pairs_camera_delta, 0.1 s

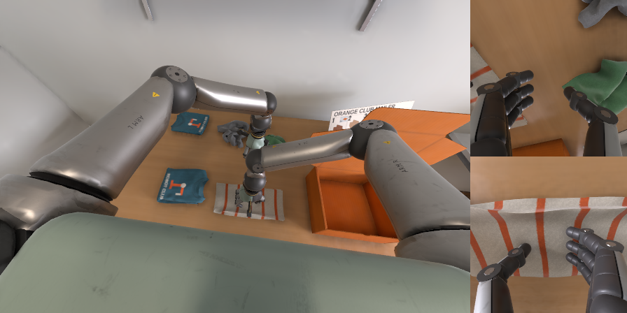R 63 205 721, -1 54 84, -100 -6 3, 53, tips 0 -36 145, 23 34 146, 0 35 147, -23 34 146. L 94 -15 776, 0 54 84, 53 -71 46, 46, tips 0 33 145, 23 -31 147, 0 -31 147, -23 -31 146. Base. Head 7 57. Camera 1565, 0 -54 -84

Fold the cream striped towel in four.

R: position x=+1 y=+3 z=+4 grip=+1 thumb thumb_x=+0 thumb_y=+0 thumb_z=+0 middle middle_x=+0 middle_y=+0 middle_z=+0 ring ring_x=+0 ring_y=+0 ring_z=+0 | L: position x=+0 y=+0 z=+0 grip=+1 thumb thumb_x=+0 thumb_y=+0 thumb_z=+0 index index_x=+0 index_y=+0 index_z=+0 middle middle_x=+0 middle_y=+0 middle_z=+0 ring ring_x=+0 ring_y=+0 ring_z=+0 | base forward=+0 left=+0 turn_left=+0.0 | head pan=+0.1 tilt=+0.0
